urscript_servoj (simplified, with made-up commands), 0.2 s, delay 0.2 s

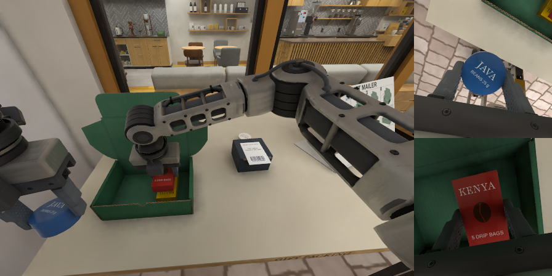R joints 98 12 -104 95 82 -79 98, 456 -2 91, 25 -6 -97, -23 -97 0, 57. L joints 111 51 -90 128 111 -94 78, 316 163 212, 0 0 -100, 0 -100 0, 56. Torso joints 345. Base. Head -18 37. Camera 123 -27 453, 76 -25 -60, -31 -95 0
right: servoj([1.7055, 0.2085, -1.8104, 1.6590, 1.4233, -1.3792, 1.7082])
right: rq_move(124)
left: servoj([1.9402, 0.8840, -1.5768, 2.2373, 1.9316, -1.6449, 1.3676])
left: rq_move(124)
set_torso([0.345])
set_base([0.000, 0.000, 0.0000])
set_head([-0.3145, 0.6415])

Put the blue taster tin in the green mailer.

right: servoj([1.6658, 0.1906, -1.8736, 1.6402, 1.3786, -1.3132, 1.7276])
right: rq_move(89)
left: servoj([1.9455, 0.8831, -1.5729, 2.2339, 1.9391, -1.6497, 1.3666])
left: rq_move(138)
set_torso([0.342])
set_base([0.000, 0.000, -0.0001])
set_head([-0.3135, 0.6417])
